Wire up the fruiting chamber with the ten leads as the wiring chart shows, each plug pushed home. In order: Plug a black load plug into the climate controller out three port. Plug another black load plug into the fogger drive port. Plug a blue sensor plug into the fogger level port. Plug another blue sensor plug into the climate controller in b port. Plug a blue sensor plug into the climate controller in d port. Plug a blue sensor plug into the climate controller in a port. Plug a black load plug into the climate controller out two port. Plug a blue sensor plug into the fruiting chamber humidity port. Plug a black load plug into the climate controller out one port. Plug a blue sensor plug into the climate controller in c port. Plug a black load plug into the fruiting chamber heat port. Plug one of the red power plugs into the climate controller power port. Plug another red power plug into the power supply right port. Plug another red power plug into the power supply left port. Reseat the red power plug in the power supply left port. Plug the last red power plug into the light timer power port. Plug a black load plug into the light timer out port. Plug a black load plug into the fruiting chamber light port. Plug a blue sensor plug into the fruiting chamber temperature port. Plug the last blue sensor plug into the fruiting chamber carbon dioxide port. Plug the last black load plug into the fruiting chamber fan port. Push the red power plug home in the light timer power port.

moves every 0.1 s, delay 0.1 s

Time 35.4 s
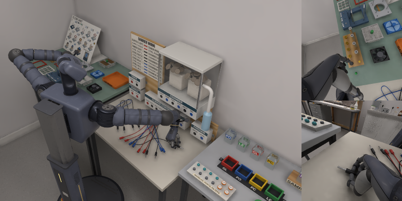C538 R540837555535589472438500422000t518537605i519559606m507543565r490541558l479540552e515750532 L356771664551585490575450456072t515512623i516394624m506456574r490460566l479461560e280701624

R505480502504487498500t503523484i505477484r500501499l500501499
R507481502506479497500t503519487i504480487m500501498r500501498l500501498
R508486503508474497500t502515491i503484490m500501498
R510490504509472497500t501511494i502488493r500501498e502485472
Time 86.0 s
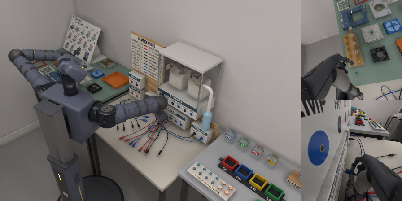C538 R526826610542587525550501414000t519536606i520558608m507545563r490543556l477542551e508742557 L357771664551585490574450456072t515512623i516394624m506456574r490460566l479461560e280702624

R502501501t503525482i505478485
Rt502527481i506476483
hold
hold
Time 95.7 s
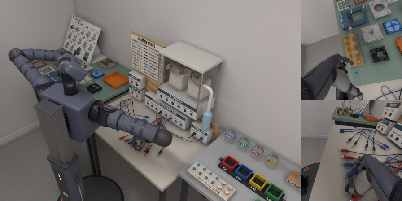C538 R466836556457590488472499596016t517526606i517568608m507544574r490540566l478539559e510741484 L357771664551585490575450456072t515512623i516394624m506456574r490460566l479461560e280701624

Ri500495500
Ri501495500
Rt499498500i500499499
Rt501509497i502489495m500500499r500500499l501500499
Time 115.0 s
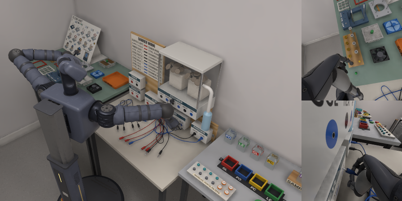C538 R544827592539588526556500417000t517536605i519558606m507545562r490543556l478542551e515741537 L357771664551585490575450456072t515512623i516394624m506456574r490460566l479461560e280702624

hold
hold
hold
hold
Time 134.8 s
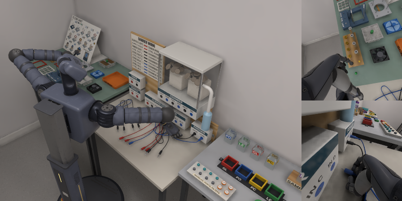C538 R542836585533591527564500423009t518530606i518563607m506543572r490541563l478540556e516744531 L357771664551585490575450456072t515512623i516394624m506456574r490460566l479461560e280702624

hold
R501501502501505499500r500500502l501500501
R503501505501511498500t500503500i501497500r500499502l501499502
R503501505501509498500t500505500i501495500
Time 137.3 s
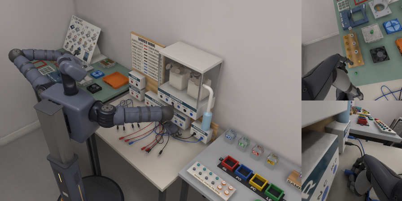C538 R543834587537590525556500417001t516535606i519557608m507545563r490543556l478542551e515744535 L357771664551585490575450456072t515512623i516394624m506456574r490460566l479461560e280702624

R496481507498488502500
R497485506498489502500
R498491505499492501500
R499497503500495501500
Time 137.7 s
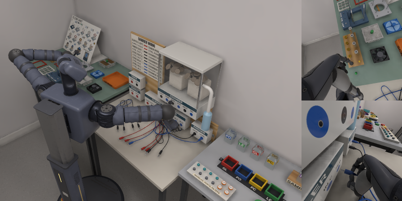C538 R541827589531591527567499426001t516535606i519557608m507545563r490543555l478542551e516739532 L357771664551585490575450456072t515512623i516394624m506456574r490460566l479461560e280702624

R500499501
R500500500500500500500
hold
hold
R502500499499504500500
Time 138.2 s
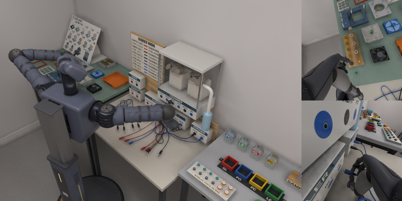C538 R541827590530591528569500428001t516535606i519557608m507545563r490543555l478542551e517738531 L357771664551585490575450456072t515512623i516394624m506456574r490460566l479461560e280702624

R503501500499507501500
R503501502
R503500503
R503499503
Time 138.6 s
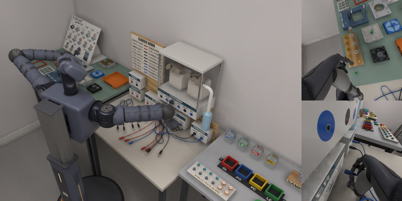C538 R542827590530592526565500424001t516535606i519557608m507545563r490543555l478542551e516739533 L357771664551585490575450456072t515512623i516394624m506456574r490460566l479461560e280702624

R503499502
R504500503500499500500
R504500503501499499500
R502500502501499499500
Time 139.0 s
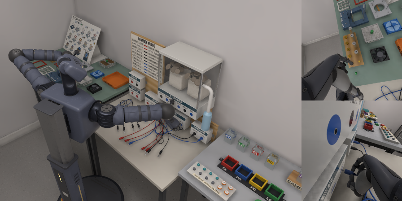C538 R543827591530592526565500424001t516535606i519557608m507545563r490543555l478542551e516739534 L357771664551585490575450456072t515512623i516394624m506456574r490460566l479461560e280702624

Rt503516491i503484490
Rt504519489i504481488
Rt504521487i504479486
R502500501t505525483i505476482
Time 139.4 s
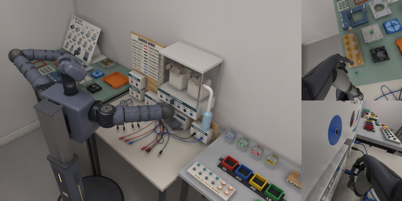C538 R544827592531591527566500425001t516535606i519557608m507545563r490543555l478542551e516739534 L357771664551585490575450456072t515512623i516394624m506456574r490460566l479461560e280702624

R503499503501499499500t505527481i506475480
R505499506501497498500
R505500507501497498500t506527481
R505499508501497499500
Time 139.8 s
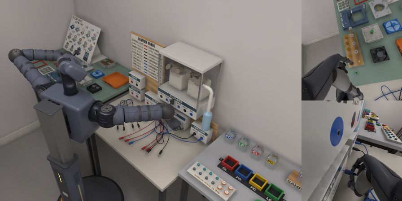C538 R545827592532591528567499426000t515536606i519557608m507545563r490543555l478542551e516739534 L357771664551585490575450456072t515512623i516394624m506456574r490460566l479461560e280702624

R507499510
R508499511
hold
hold
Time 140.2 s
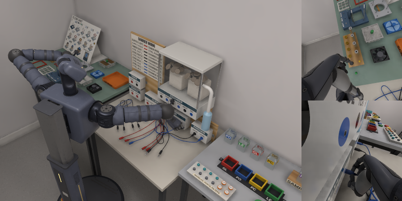C538 R546827593531591529568499427000t515536605i518558608m507545563r490543555l478542551e516740534 L356771664551585490574450456072t515512623i516394624m506456574r490460566l479461560e280702624

R505500508
L501501502
Rt505520487i505479486
R502500504500500500500t502507496i502492496
R500500500t500499500i500500501
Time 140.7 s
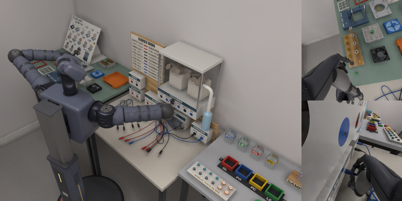C538 R546827594532590529568499427000t515536605i518558608m507545563r490543555l478542551e516740535 L356771664552585490574450456072t515512623i516394624m506456574r490460566l479461560e280702624

R499500499t500498500i500502500 L502501502
R499499499t499497500i499503500
R496495497499500500500t499496500i499503499
R491489495499501500500t501495500i499504499m500499505r500498504l500498504
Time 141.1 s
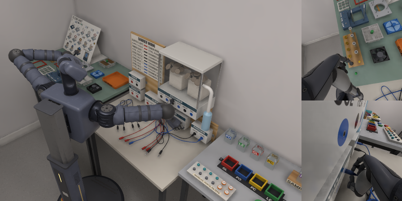C538 R545827593532590529568499427005t515533605i518561608m507545563r490543555l478542551e516739534 L356771664551585490575450456072t515512623i516394624m506456574r490460566l479461560e280702624

R482484492500503500500t502497501m500498507l500499503 L501499500
R472482493500505500500t502499501m500498508r500498507l501498506
R460484500500508500500m499500506r500500504 L500500500
R452488510500512500500i500499500m499501504r500500502l500500503e494499530 L499500500
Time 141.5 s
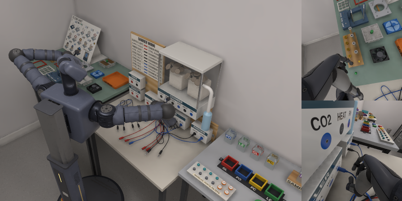C538 R536820590534590526564499423009t517530606i518565608m507542570r490541561l478540556e517737531 L357771664551585490575450456072t515512623i516394624m506456574r490460566l479461560e280701624

R450493521500515500500t501500500m500501503r500500502l500500502e489503544
R451497531500517500500r500500502e483509553
R454500537500518500500e477510557
R456501538500518500500r500500502l501500501e471503558
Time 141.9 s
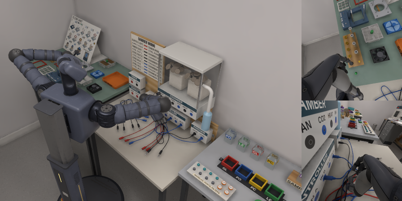C538 R515817600539590518545499411009t517530606i518564608m506543574r490541564l478539558e512738548 L357771664551585490575450456072t515512623i516394624m506456574r490460566l479461560e280701624

R457501538501517500500e464495559
R457500539501517500500r500499501e461500553
R457502538500518500500r500499501e457505548 L499501499
R457507536500517500500e455513542
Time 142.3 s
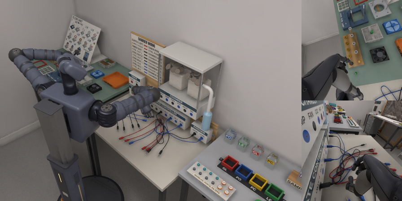C538 R496817617543590508519499402009t518530606i518564608m507543574r490541566l479539559e497739573 L357771664551585490575450456072t515512623i516394624m506456574r490460566l479461560e280701624

R461510532501515500500e457518534
R467513526501512500500
R476513517501509500500
R484512510500506500500
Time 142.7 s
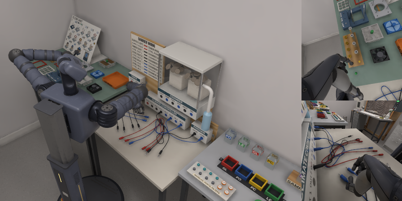C538 R480822629545589498498499400009t518530606i518564608m507543574r490540566l479539559e478746588 L357771664551585490575450456072t515512623i516394624m506456574r490460566l479461560e280702624

R492507505500503500500
hold
hold
R501500500
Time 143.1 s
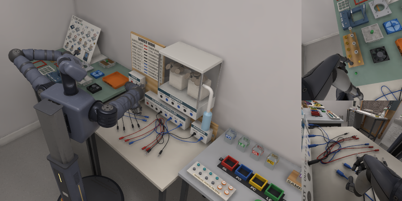C538 R477824631545589496494499400009t518530606i518564608m507543574r490540566l479539559e472750591 L357771664551585490575450456072t515512623i516394624m506456574r490460566l479461560e280702624

hold
R501501500
R508505499501501500500
R516510499501503500500
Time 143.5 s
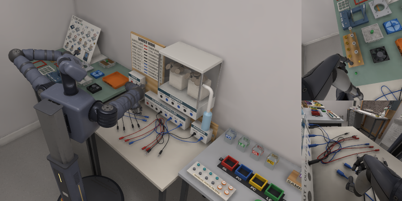C538 R478825631545589497494499400009t518530606i518564608m507543574r490540566l479539559e472750591 L357771664551585490575450456072t515512623i516394624m506456574r490460566l479461560e280702624

R520514498500504500500
R519517498500504500500
R513518499501503500500
R507516500
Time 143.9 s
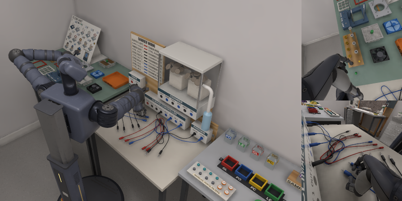C538 R486831630544589495488500401009t518530606i518564608m507543574r490540566l479539559e472754590 L357771664551585490575450456072t515512623i516394624m506456574r490460566l479461560e280702624

R503513500
R502509500
R500505500500500500500
R500501500
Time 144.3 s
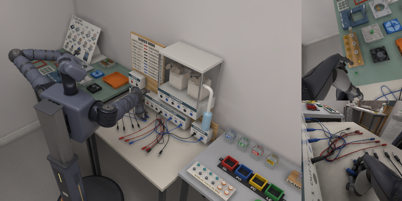C538 R487836630544589495487501401009t518530606i518564607m507543574r490540566l479539559e469759590 L357771664551585490575450456072t515512623i516394624m506456574r490460566l479461560e280702624

hold
Ri500501501
Rt500504500i501496501
Rt500505500
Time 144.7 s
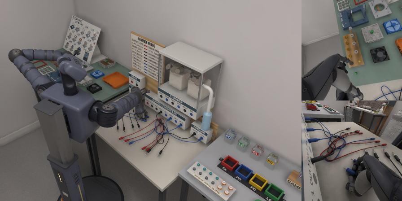C538 R487836631544589495487501401009t518530606i518563607m507543574r490540566l479539559e469759590 L357771664551585490575450456072t515512623i516394624m506456574r490460566l479461560e280702624

Ri500495500e500505499
Ri500495500
Rt500503498i500495497r500500499
Rt502514492i503485491m500500497r500500497l500500498
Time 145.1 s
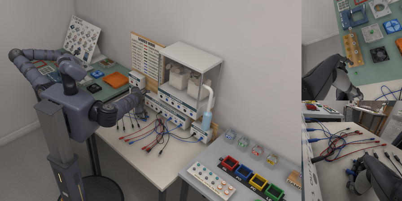C538 R487836630544589495487500401003t518533607i518559608m507543574r490540566l479539559e469760590 L357771664551585490575450456072t515512623i516394624m506456574r490460566l479461560e280701624

Rt503524484i505478483
Rt503520487i504481487m500500497r500500497l501500497
Rt502517491i503483490m500500497r500500497
Rt502512494i502487493m500500497r500500497l501501498
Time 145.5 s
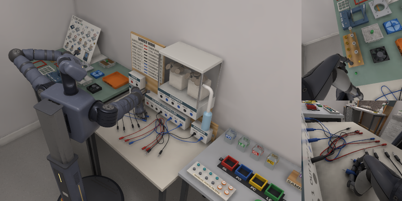C538 R487836631544589495487500401000t517536605i519558607m507543571r490540563l479539557e469760590 L357771664551585490575450456072t515512623i516394624m506456574r490460566l479461560e280701624

Rt502511495i502488494m500500497r500500497l500500498
Ri502487493m500500497r500500497l500500498
hold
Rm500500497r500501497l500501498
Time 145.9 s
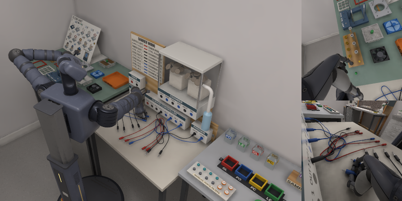C538 R487836631544589495487501401000t517535606i520558608m507544567r490540560l479540554e469760590 L357771664551585490575450456072t515512623i516394624m506456574r490460566l479461560e280701624

Rt502513493i503486492m500500497l500501498
Rt502512494i503488493
Rm500501498r499501499l500501499
Rl500501499
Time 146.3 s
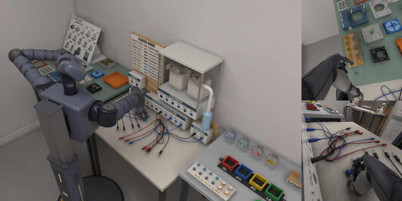C538 R487836631544590495487501401000t517535606i522558608m507544564r491541557l479541552e469760590 L357771664551585490575450456072t515512623i516394624m506456574r490460566l479461560e280701624

hold
Ri497488493r500502499
Rt504513492i497487491
Rt504516490i498484489
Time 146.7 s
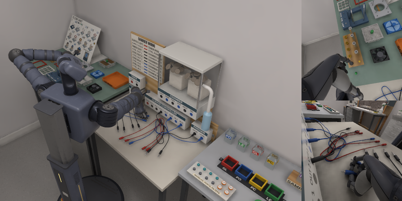C538 R487836631544589495487501401001t517535606i523557608m507545563r490542556l478542551e469760590 L357771664551585490575450456072t515512623i516394624m506456574r490460566l479461560e280701624

Rt505519488i501482487
Rt504518489i504483489
R499500500t503514493i503487493m500501499r500501499l500501499
R494498500t502511495i502488494
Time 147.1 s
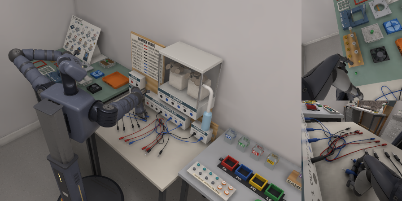C538 R487836631544589495487501401001t519535605i518557607m507545563r490543556l478542551e469760590 L357771664551585490575450456072t515512623i516394624m506456574r490460566l479461560e280701624

R490494501
R490484501t501512494
R493474500
R503469497500498500500e522482494
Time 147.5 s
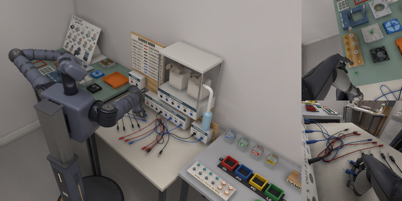C538 R483833631544589495487501401002t519535606i518558608m507546562r490544555l478543550e470758590 L357771664551585490575450456072t515512623i516394624m506456574r490460566l479461560e280701624

R512470493500497500500
R515476493500497500500t502513493i503486492m500500501r500500501l500499501
R512483495500497500500t502512494i503488493
R506491497e506491499
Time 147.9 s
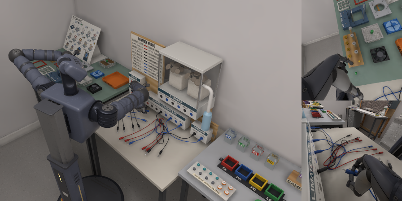C538 R487820629545589497492501400002t518535606i519558608m507546562r490544556l478542551e480750587 L357771664551585490575450456072t515512623i516394624m506456574r490460566l479461560e280702624

Ri501487492e500493502
hold
hold
Ri502489493
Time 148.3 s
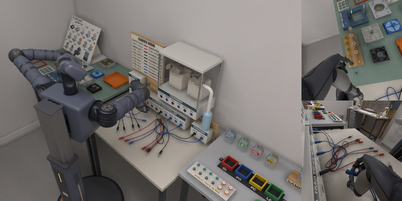C538 R488819628545589497492501400002t518535606i518557607m507546563r490544556l478542551e481746586 L356771664551585490575450456072t515512623i516394624m506456574r490460566l479461560e280701624

hold
R500500499500499500500
R503500496501495500500
R507499492502490501500
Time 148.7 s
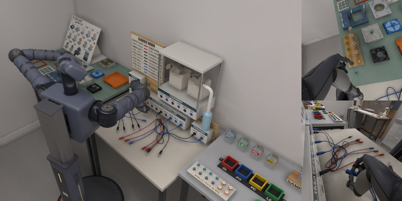C538 R488819628545589498494501400002t518535606i519557608m507546563r490544556l478542551e481747586 L357771664551585490575450456072t515512623i516394624m506456574r490460566l479461560e280701624

R512498486503484501500e525481482
R516497481504479501500t502514492i502487492e529476478
R519497478505475502500t503517490i503485490l501500500e533475470 Le501499500
R520498478505472503500t503519488i503482488e535481463
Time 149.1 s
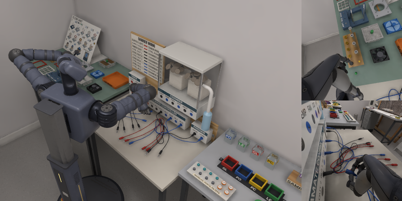C538 R494818622542590515521506402002t518535606i520557608m507546563r490544556l478542551e491740579 L357771664551585490574450456072t515512623i516394624m506456574r490460566l479461560e280702624

R522500478504472504500t503522486i503480485e533487459
R524501481504473504500t504524484i505478483e529489458
R526506490503477503500t504523485i505478484e522493464
R527511499502482503500t503519488i504482487m500500498r499500498l500501499
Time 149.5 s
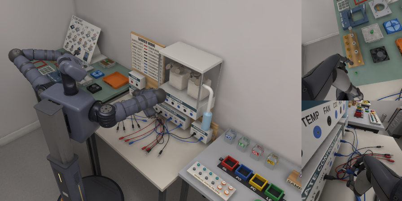C538 R503819614526590535557515419001t519536605i519557607m507546563r490544556l478542551e505733562 L357771664551585490575450456072t515512623i516394624m506456574r490460566l479461560e280701624

R525514505501489502500t502515492i503485491r499501498l500501498
R521515507501495501500t502514492i503486491r500500499l500501499
R515513506501498500500t502517490i504483489m500500501
R510510503t502520488i504481487l500499501
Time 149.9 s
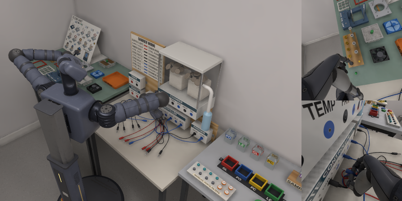C538 R513825617518590540568518429001t519535605i519557607m507546561r490544555l478543550e509734555 L357771664551585490575450456072t515512623i516394624m506456574r490460566l479461560e280701624

R505504502
Rt502515492i503485491m500500499
R500500500t501511494i502488493m500500499l501500500
hold
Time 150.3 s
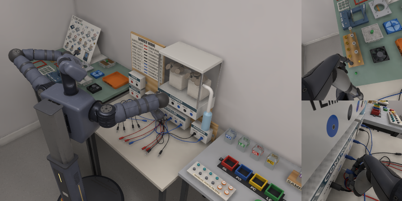C538 R515826617518590540568518429001t519535605i519557608m507546562r490543555l477542550e509736555 L357771664551585490575450456072t515512623i516394624m506456574r490460566l479461560e280701624

Rm500500501
hold
Rt504513494i496488492r500500501
hold
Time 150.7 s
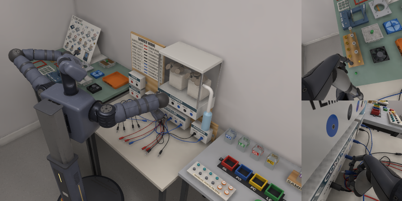C538 R515827617518590540568518429001t517535606i526556607m507546562r490543555l478542550e509736555 L357771664551585490575450456072t515512623i516394624m506456574r490460566l479461560e280701624

hold
Ri502489493
hold
R500500500499499500500
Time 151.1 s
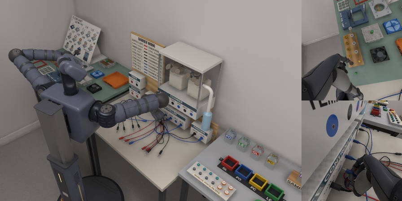C538 R515827617518590540568518429002t519535606i518557607m507546562r490543556l478542550e509736555 L357771664551585490575450456072t515512623i516394624m506456574r490460566l479461560e280701624

R502502500497494502500
R505503500496490503500
R506502501497493503500
R505501502
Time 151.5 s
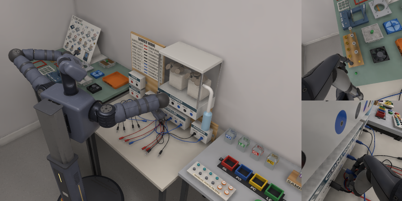C538 R516827617513591538573517434002t519535606i518557607m507546562r490543556l478542550e510735554 L357771664551585490575450456072t515512623i516394624m506456574r490460566l479461560e280701624

R503499503500500500500
R502498503500501499500
R502497504502503499500
R503497503503504498500
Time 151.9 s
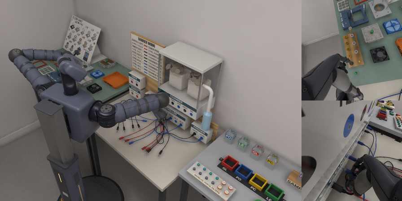C538 R517827619512592537574517435002t519535606i519557607m507546562r490543556l478542550e510735554 L357771664551585490575450456072t515512623i516394624m506456574r490460566l479461560e280701624

R503497502t502514492i503487492
Rt502517490i503484490
Rt502519489i504482488
Rt503522486i505480485
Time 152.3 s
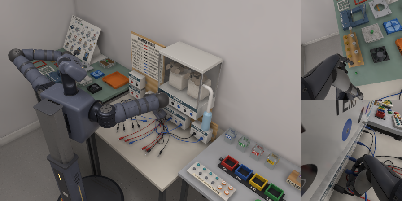C538 R518827619515591539572517433002t519535606i518557608m507546562r490543556l478542550e509735555 L357771664551585490575450456072t515512623i516394624m506456574r490460566l479461560e280701624

Rt503524484i505477482
R501499501t504526482i506476480
R501499501501500499500
R503499503502502498500
R505499506503503497500
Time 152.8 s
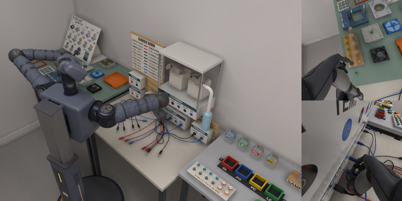C538 R518827619515591539572517433001t518536606i518558608m507546562r490543556l478542550e509736555 L357771664551585490575450456072t515512623i516394624m506456574r490460566l479461560e280701624

R506499508503504497500
R506499507502503498500
R508498508
R509498509501501499500
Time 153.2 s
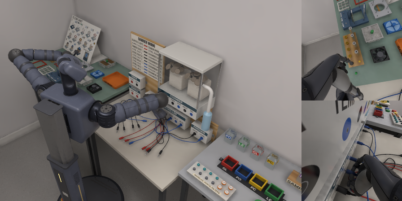C538 R519827620519589541569517430001t517536606i518558608m507546562r490543556l478542550e508737556 L356771664551585490574450456072t515512623i516394624m506456574r490460566l479461560e280701624

R509498509
hold
hold
R503499502t502514492i503486492
